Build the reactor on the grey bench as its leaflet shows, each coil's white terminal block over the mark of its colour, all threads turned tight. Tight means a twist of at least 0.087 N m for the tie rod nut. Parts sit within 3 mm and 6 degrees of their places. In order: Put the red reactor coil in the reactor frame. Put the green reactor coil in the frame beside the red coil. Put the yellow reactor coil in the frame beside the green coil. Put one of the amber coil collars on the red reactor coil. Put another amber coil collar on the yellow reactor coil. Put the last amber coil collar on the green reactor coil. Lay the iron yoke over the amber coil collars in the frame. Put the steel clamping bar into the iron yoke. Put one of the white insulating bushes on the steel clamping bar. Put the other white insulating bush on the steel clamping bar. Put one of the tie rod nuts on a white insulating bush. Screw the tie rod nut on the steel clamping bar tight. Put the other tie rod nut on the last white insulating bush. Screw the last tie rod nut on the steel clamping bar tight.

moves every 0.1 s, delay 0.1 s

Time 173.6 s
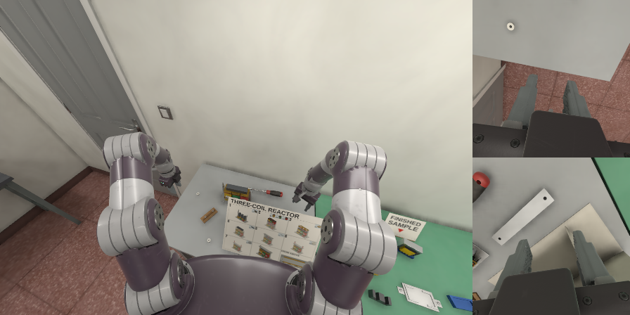C545 R583684348500600500571500429055e571568313 L425675365500600500471500404036e440567320

hold
hold
L500499499
hold
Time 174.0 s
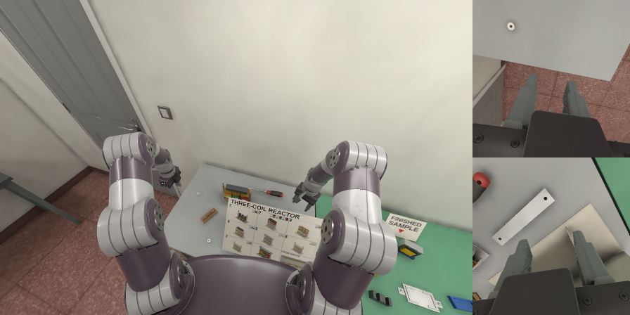C545 R583684348500600500571500429055e571568313 L425675365500600500471500404036e440567320

hold
hold
R498503500500505500500
R496508501500510500500
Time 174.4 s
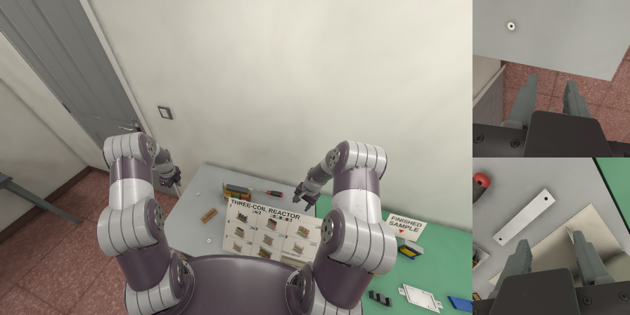C546 R583684348500600500570500429055e571569313 L425675365500600500471500404036e440567319

R494513503500514500500
R492515505501517500500
R491516505501519500500
R491517505501520500500
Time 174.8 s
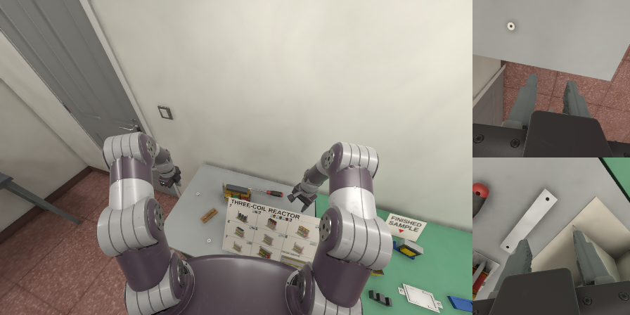C546 R581690350500600500553500415055e570573317 L425675365500600500471500404036e440567319

R492517504500520500500
R492517505500520500500
R491517506501520500500
R491517505501520500500
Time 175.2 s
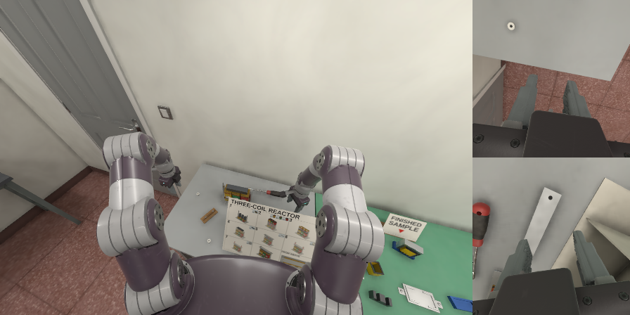C546 R578697352500600499530499405055e569578320 L425675365500600500471500404036e440567319

R491517505501520500500
R492517505501520500500
R492517505500519500500
R491517505500519500500
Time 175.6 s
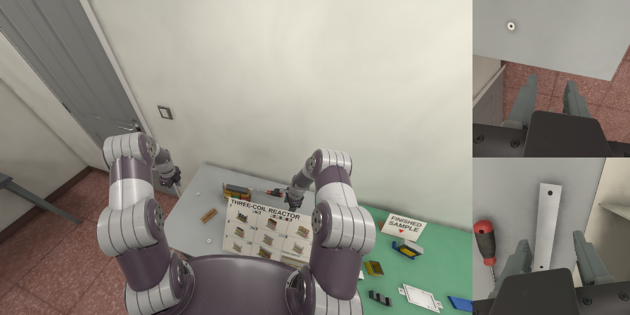C546 R574704355500600500501500400055e567585324 L425675365500600500471500404036e440567319

R492515505501517500500
R494512503501514500500
R497507502501509500500
hold
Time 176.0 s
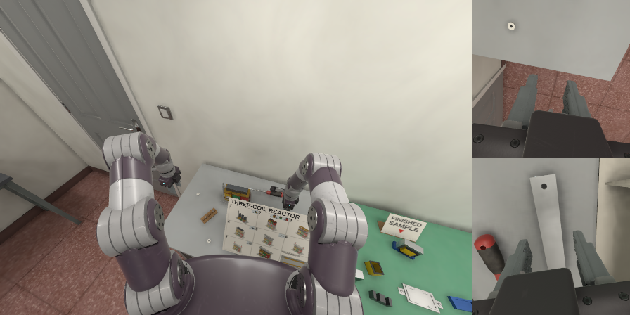C546 R571712357500600500475500403055e564592327 L425675365500600500471500404036e440567319

R500499499
hold
hold
hold
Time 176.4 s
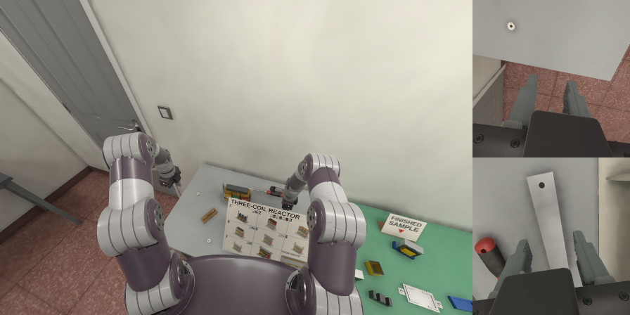C546 R570712357500600500474500404055e564592327 L425675365500600500471500404036e440567319

hold
R501499499
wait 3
R502507499
R503517499
R504527498
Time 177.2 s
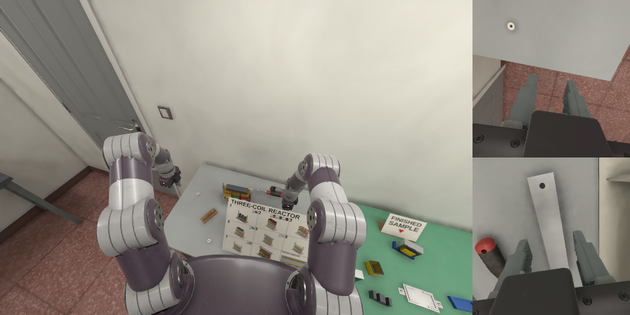C546 R571714357500600500474500404055e565595328 L425675365500600500471500404036e440567319

R505531498
R503527499
R501518499
R500509499
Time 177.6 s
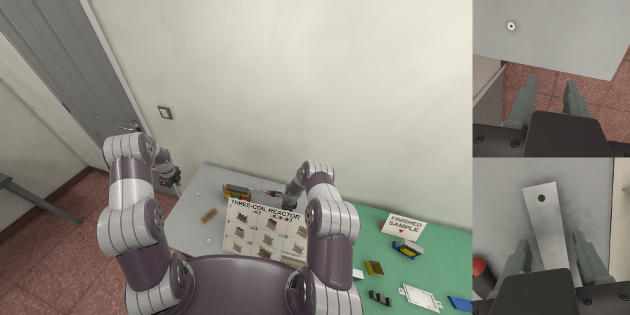C546 R572724357500600500474500404055e566603330 L425675365500600500471500404036e440567319

R500503499
hold
R500500499500500500460
R500499499500500500460
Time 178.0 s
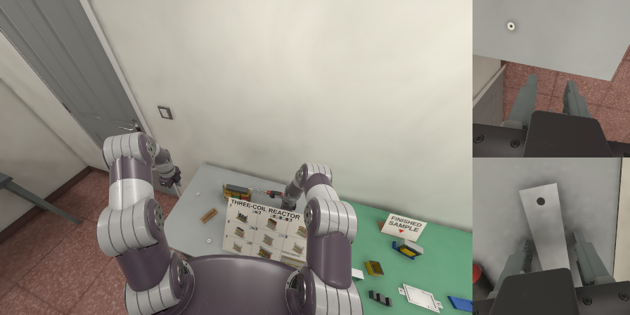C546 R572727357500600500474500404055e566606330 L425675365500600500471500404036e440567319

R500499499500500500460
hold
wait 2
R498489499500499500500
R493478497
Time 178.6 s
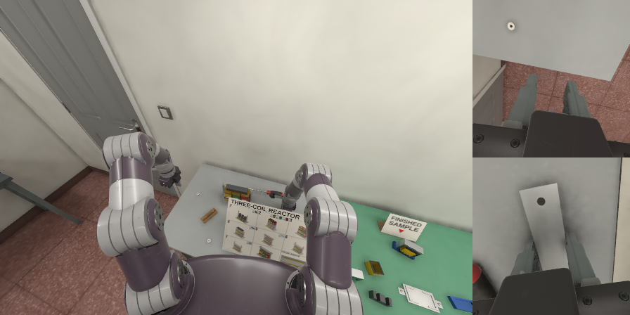C546 R572727357500600500474500404037e566606330 L425675365500600500471500404036e440567319

R482465495500497500500
R472459492500496501500
R465456492500496501500
R462458493499496500500
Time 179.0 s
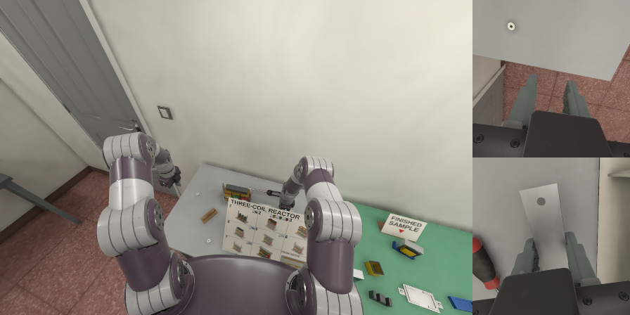C546 R565715355500600501477501403037e561593328 L425675364500600500471500404036e440567319

R458463497
R454468500
R451472503500501501500
R449475506500502501500
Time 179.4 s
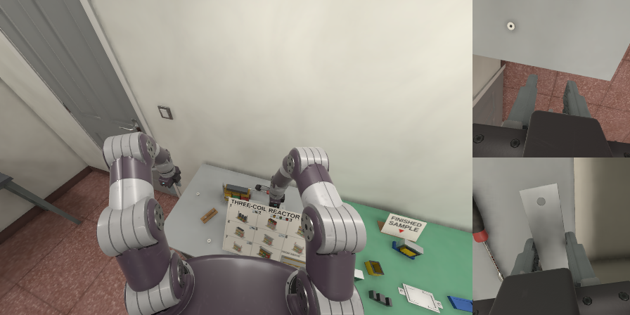C546 R549700354501600500481500402037e549580323 L425675365500600500471500404036e440567319

R449477509500504501500
R449477513500506501500
R451477517500508501500
R451478519500509501500
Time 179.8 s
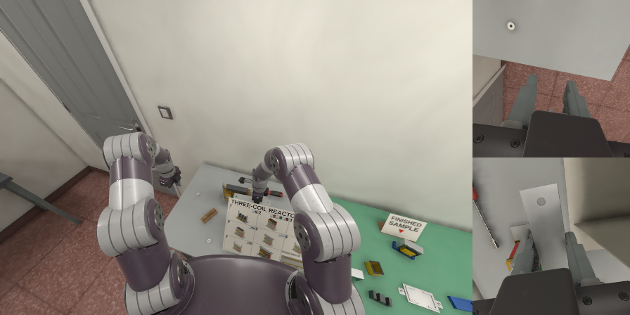C546 R525689359501600500474501403037e534575319 L425675365500600500471500404036e440567319

R450482515500507502500
R447487509
R445492501500499501500
R446496494501495501500
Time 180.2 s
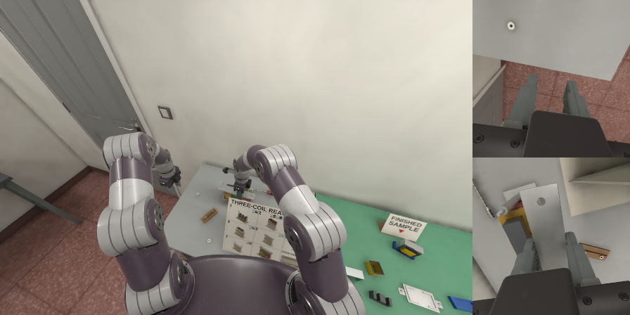C546 R507683364501600500467500406037e526577319 L425675365500600500471500404036e440567319

R454499490501494501500
R464500489500494501500
R480501492500496501500
hold
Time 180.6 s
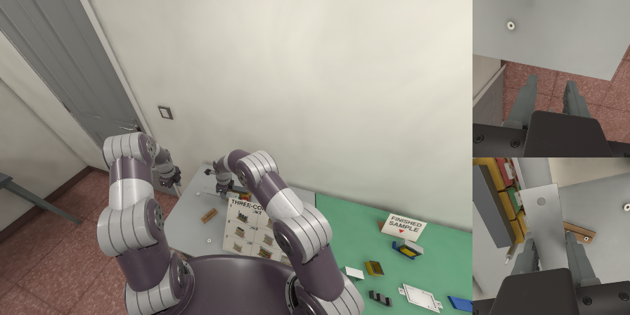C546 R486683361501600500475500403037e514581316 L426675365500600500471500404036e441567319

hold
hold
hold
hold
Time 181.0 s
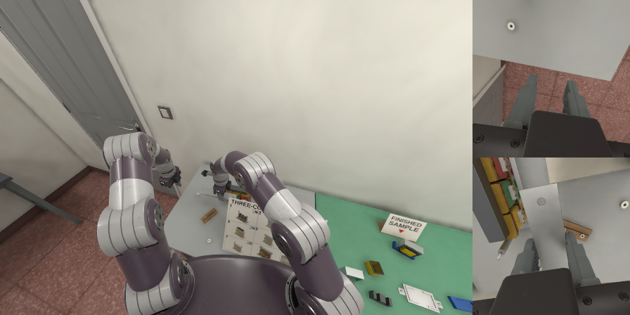C546 R486683361500600500475500403037e514581316 L425675365500600500471500404036e440567319

R510500506
R522502514
R533504521500500501500
R540505526
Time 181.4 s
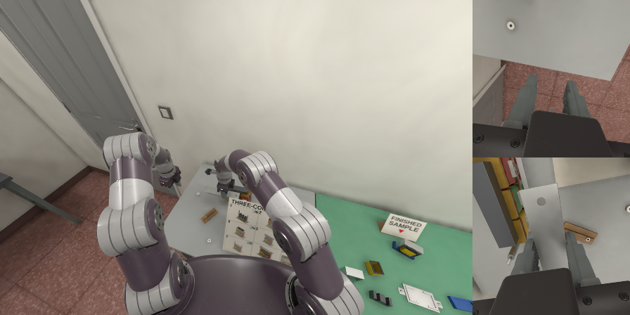C546 R492684365500600500475500403037e517582318 L426675365500600500471500404036e441567319

R542505527
R540506526
R531509520
R521512513501500500500
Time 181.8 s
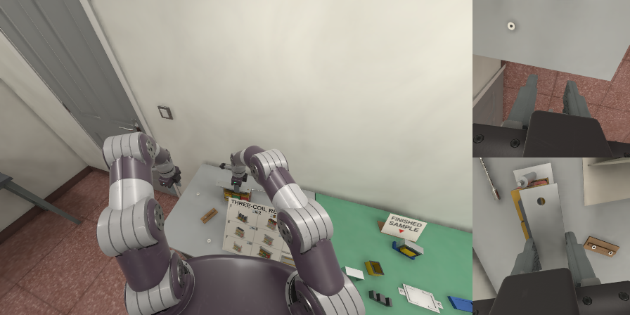C546 R508687376499600499475499403037e525586324 L425675364500600500471500404036e440567319

R510512506
R503509501
R501507499
R501507499
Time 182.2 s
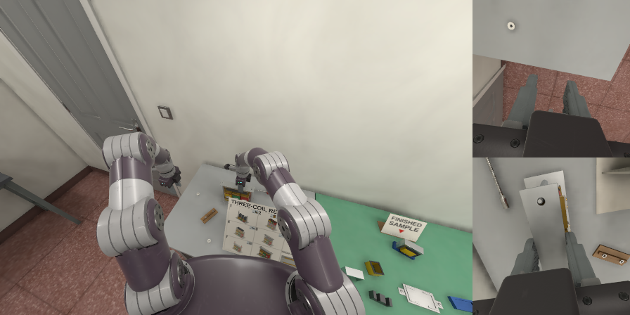C546 R511693379500600500475500403037e528591327 L425675364500600500471500404036e440567319

R501506498
R501505498
R501504499
R500503499
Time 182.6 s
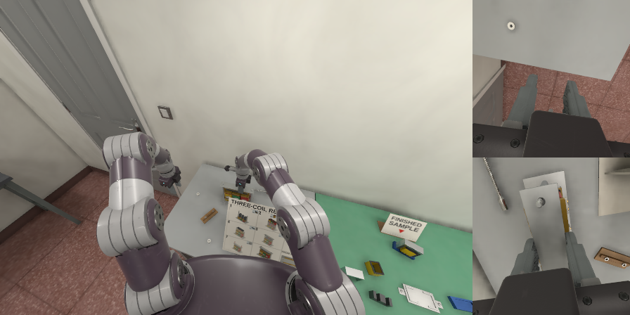C546 R511695378500600500475500403037e528593328 L425675364500600500471500404036e440567319

R500501499
hold
hold
R501500498500500501514
hold
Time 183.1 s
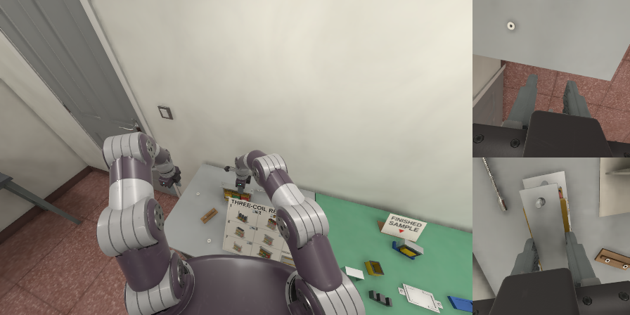C546 R511696379500600500475500403037e528594328 L425675364500600500471500404036e440567319

hold
hold
R500494499
R498485498
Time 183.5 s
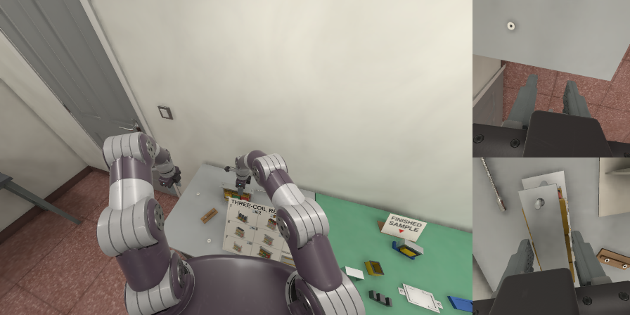C546 R511696378499600500475500403051e528594328 L425675364500600500471500404036e440567319

R489478492500500500485
R475476482500499500500
R463481473500498500500
R459489469500497500500
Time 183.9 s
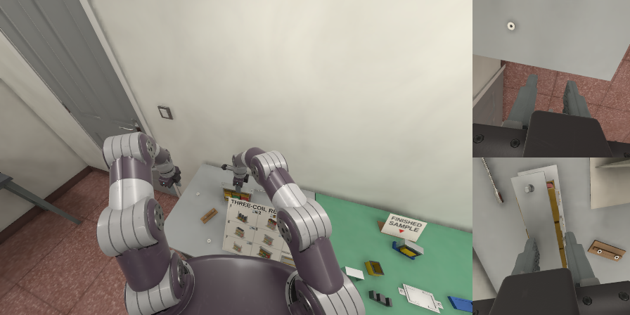C546 R504688374499600501476500403036e523586323 L425675364500600500471500404036e440567319

R458497467500496500500
R459504466499495500500
R462510463499494500500
R466514461499495500500
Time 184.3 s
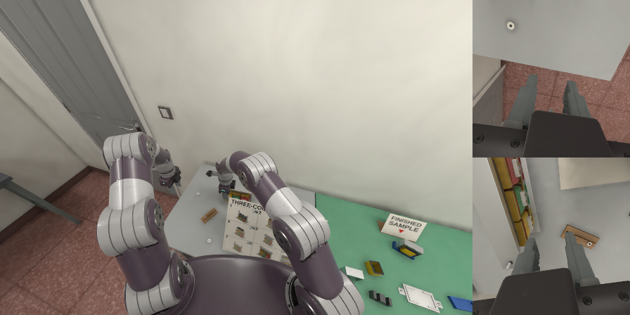C546 R489687363500600501481501402036e515584318 L425675365500600500471500404036e440567319

R472517458500496500500
R480522456500495501500
R485526456500492501500
R487529456500489501500
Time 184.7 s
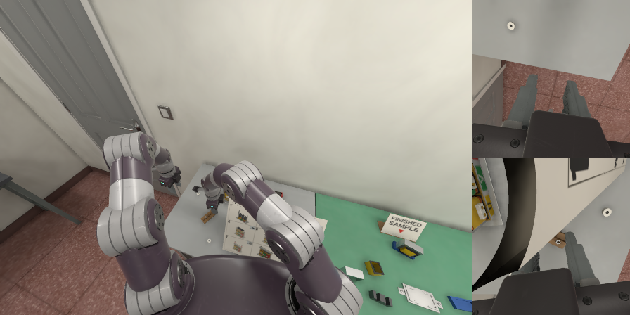C546 R476695346500600500488501401036e506586311 L426675365500600500471500404036e441567319

R488529457500487500500
R488530457500485500500
R489528461499485501500
R491523468499487501500
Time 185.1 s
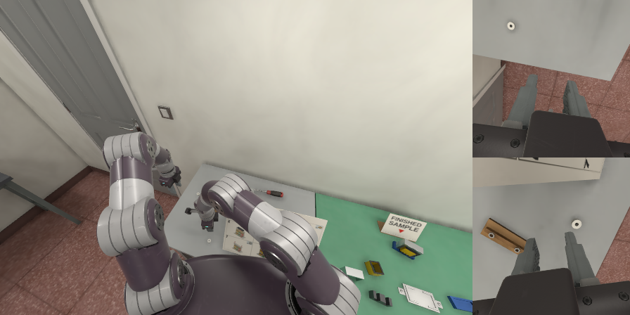C546 R470707329501600501506501400036e498591304 L426675365500600500471500404036e441567319

R494516478500491501500
R498507489
hold
hold
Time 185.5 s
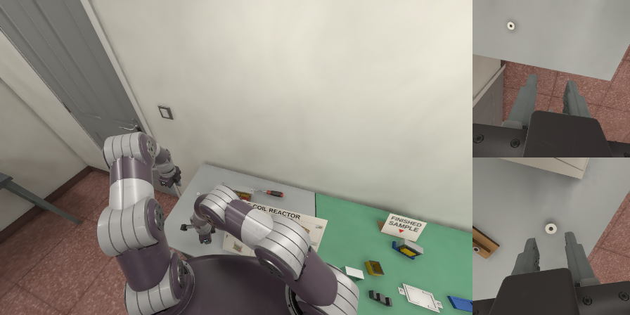C545 R467715319500600500519500402036e494596300 L426675365500600500471500404036e441567320

hold
R501513500
R501526500
R501530499
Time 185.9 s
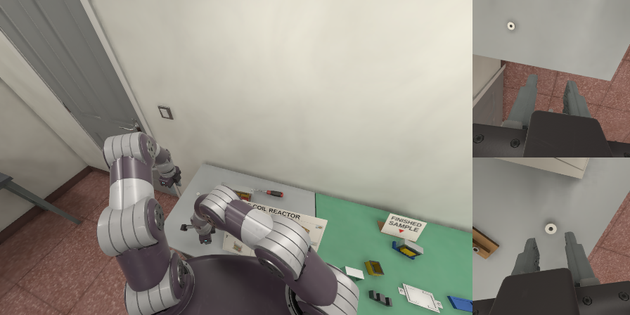C545 R467716320500600500519500402036e493597300 L426675365500600500471500404036e441567320

R501524499500500500500
R501515499
R501506499
hold
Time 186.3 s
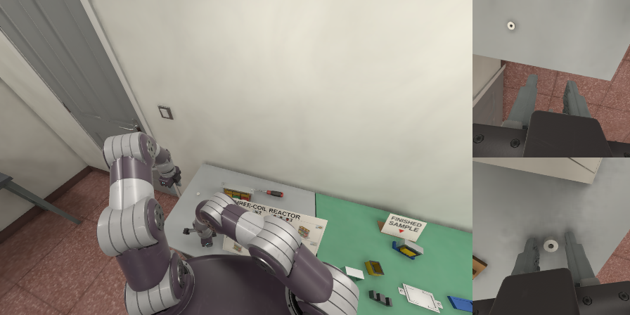C546 R468727319501600500519500402036e492607301 L426675365500600500471500404036e441567319

hold
R501499500500500500464
hold
hold
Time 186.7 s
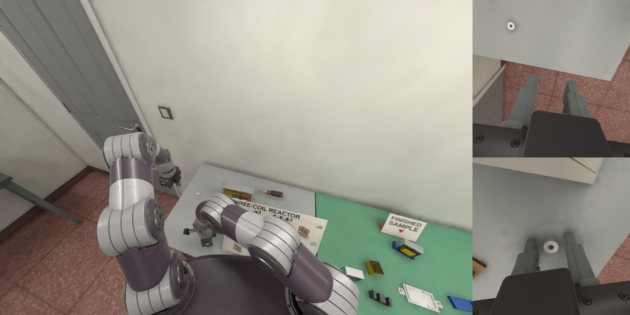C545 R467727320500600500519500402036e492607301 L426675365500600500471500404036e441567320

hold
hold
hold
R502490501
R503479506
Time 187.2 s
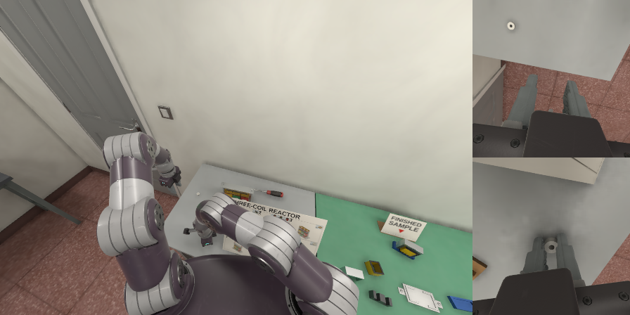C545 R468727320500600500519500402017e492607301 L426675365500600500471500404036e441567319

R506468516
R510463526
R512459532
R513457533
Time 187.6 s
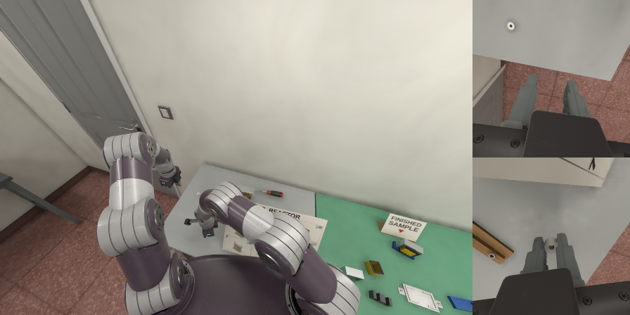C545 R471712330499600500519500402017e498595306 L426675365500600500471500404036e441567320

R513458532
R513457532
R514458533
R517459533
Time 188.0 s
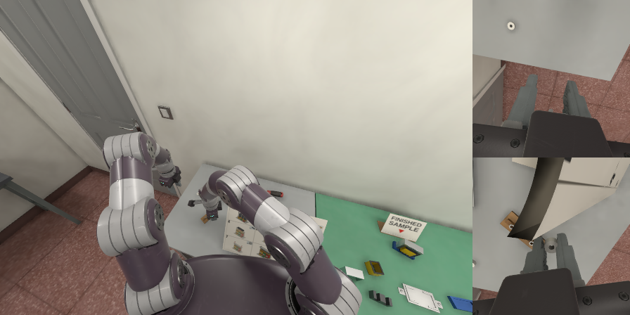C545 R476694343500600500519500402017e506584309 L426675365500600500471500404036e441567319

R521461533500499500500
R525464532
R534472528
R543483522500499499500
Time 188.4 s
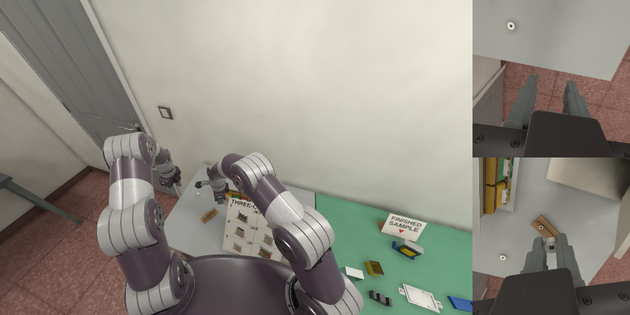C546 R484681355499600500520500402017e513578312 L426675365500600500471500404036e441567319

R550494516
R553501511500498499500
R555505505
R553506501501498499500
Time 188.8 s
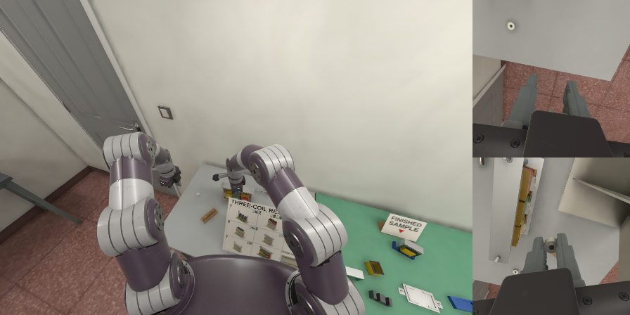C546 R505679361499600499522500402017e524574316 L425675365500600500471500404036e440567319

R546505499501498499500
R537504498
R521502499
R508501499
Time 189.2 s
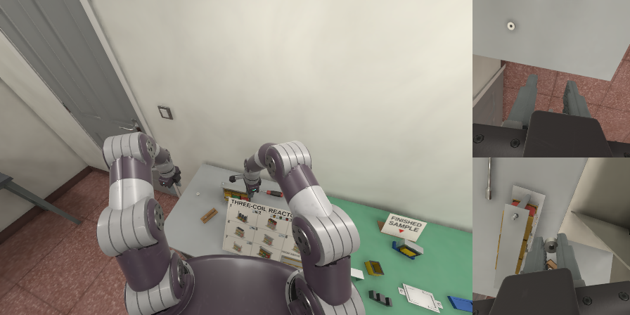C546 R522682361500600500524500403017e534572317 L425675365500600500471500404036e440567319

hold
hold
B501500500
B509504500
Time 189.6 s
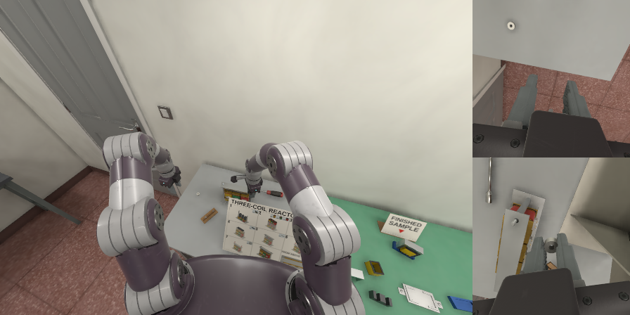C546 R523682361500600500524500403017e535572317 L425675365500600500471500404036e440567319

B521509500
B532513500
B534514500
B526511500
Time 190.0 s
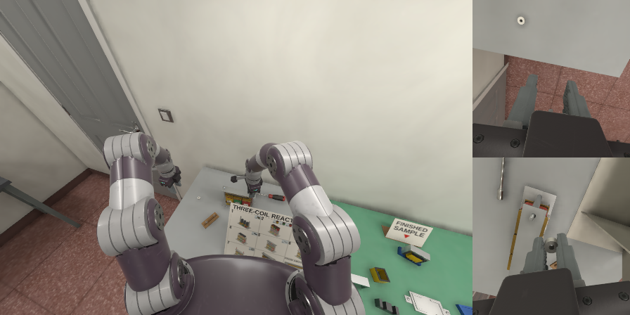C545 R522682362500600501524500403017e535572317 L425675366500600500471500404036e440567319

hold
R503495491
hold
hold
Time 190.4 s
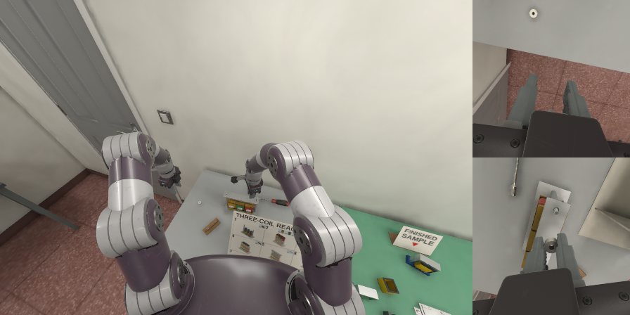C546 R523682360500600500524500403017e535571316 L426675363500600500471500404036e441566318

hold
hold
hold
hold
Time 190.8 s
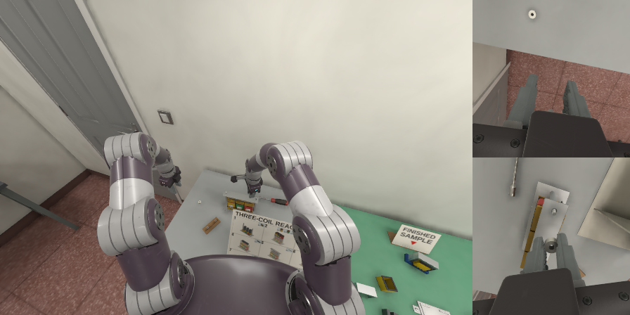C546 R523682361500600500524500403017e535572316 L425676364500600499471499404036e441567318

hold
hold
R508499499500499500500 L506511502
R515500500 L512524506
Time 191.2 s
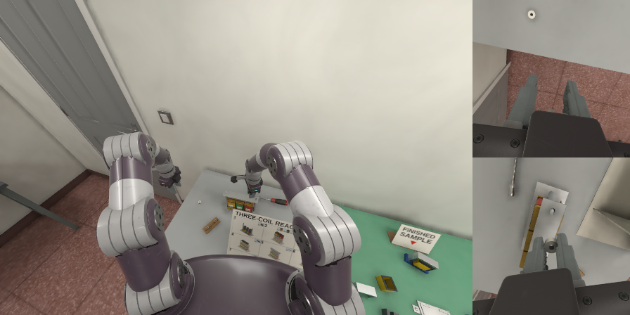C545 R523682361500600500524500403017e534572318 L425675365500600500471500404036e440567320

R519500500500498500500 L519535508500501500500
R518499499 L523540509
R512498498 L524543509
L523544509501501500500
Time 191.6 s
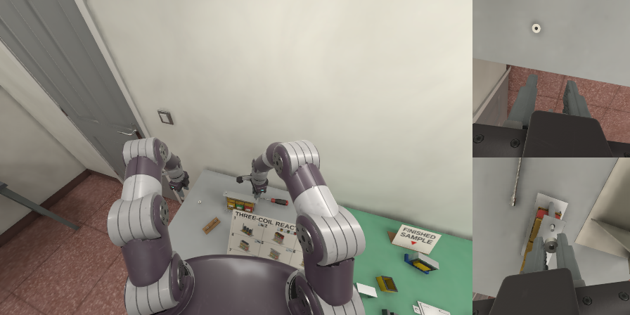C546 R530682361500600500526500403017e539571317 L434693369500600499470499405036e443580328

R501499498 L523545510
L523544510501501500500
L520537508
L517529506501501500500
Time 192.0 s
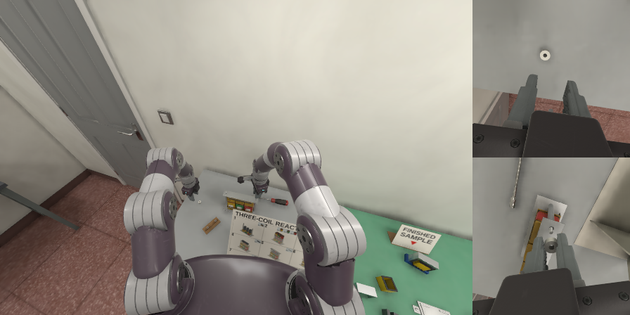C546 R530682361501600500526500403017e539571317 L442709373500600499469499405036e447592334

L510516503
hold
L501499500
hold
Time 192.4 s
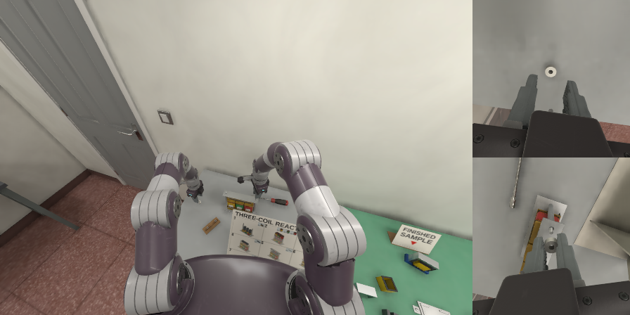C546 R530682361500600500526500403017e539571317 L445715374500600499469499405036e450599337

R501501499 L501501499
R501507500500499500500 L500512499
R500513500 L500525499
R500516499 L500529499
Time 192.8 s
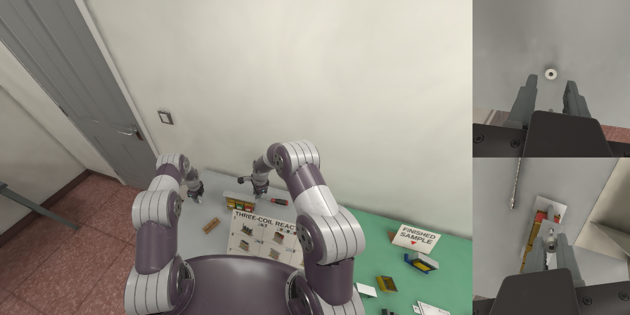C545 R530684361501600500527500404017e539572318 L445719374500600499468499405036e450601337

R500515499 L501524500
R500512499 L501514500
R501509498 L501505499501500500464
R501508498 L500500499
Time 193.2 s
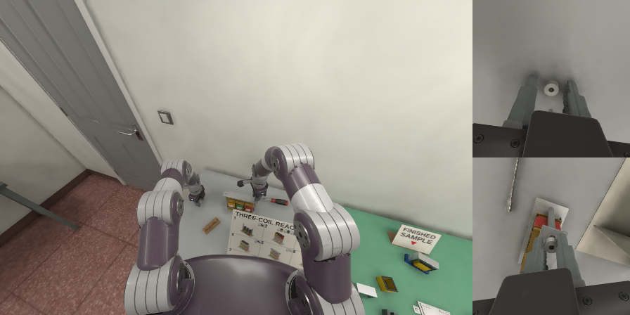C546 R530690361501600500527500404017e538576320 L445728374500600499468499405036e450610338

R501509499
R500508499
R500506499
hold
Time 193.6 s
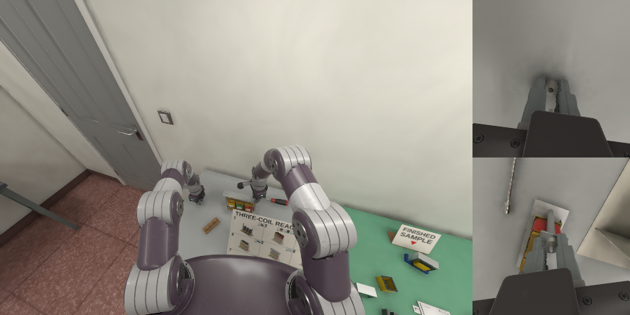C546 R530693361501600500527500404017e538579322 L445728374500600500468500405017e449610339

hold
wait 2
L501499499
L502499499
hold
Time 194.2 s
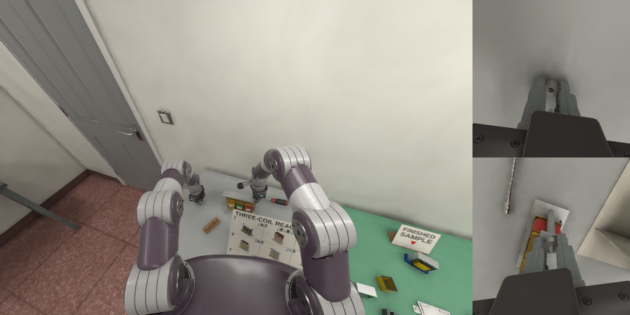C546 R530693361501600500527500404017e538579322 L445728374500600500469500405017e449610339

hold
hold
R501501499500500500514
hold
hold
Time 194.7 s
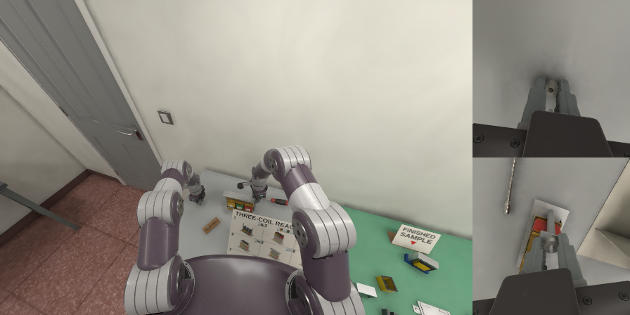C546 R530694361501600500527500404031e538579322 L446728374500600500468500405017e450610339

hold
R500496499 L502495499
R500488500 L504487499
R508482500 L512476498
R523482499 L523468496
